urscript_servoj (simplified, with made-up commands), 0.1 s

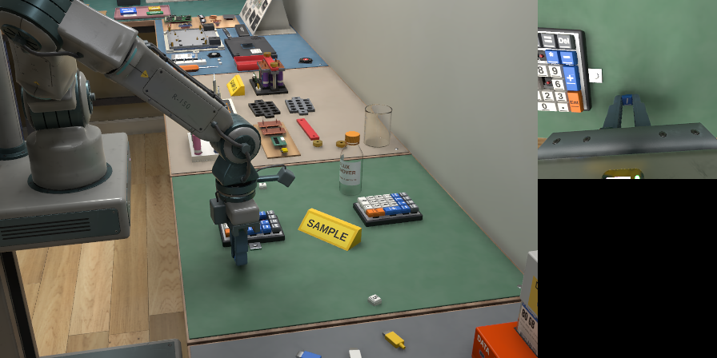R joints -92 -50 -121 125 -65 46 7, 364 -265 21, 0 1 -100, 14 -99 -1, 16. Torso joints 478. Base. Camera 249 -1245 652, 15 88 -44, 98 -18 -2
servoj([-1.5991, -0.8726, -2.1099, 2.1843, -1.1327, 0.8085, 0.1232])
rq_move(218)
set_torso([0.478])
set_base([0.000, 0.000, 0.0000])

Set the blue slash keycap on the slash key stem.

servoj([-1.5901, -0.8350, -2.0623, 2.1891, -1.0783, 0.8364, 0.1250])
rq_move(230)
set_base([0.000, 0.000, -0.0001])
